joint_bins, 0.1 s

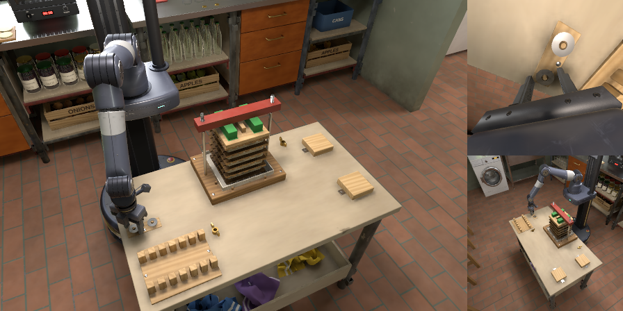R joints 17 77 65 0 38 31, 568 -152 23, 0 0 -100, 74 68 0, 50. Torso joints 583. Base. Camera 1335 -140 1055, -64 31 -70, 42 91 1

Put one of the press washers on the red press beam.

128 128 128 128 128 128 22 128 128 128 128
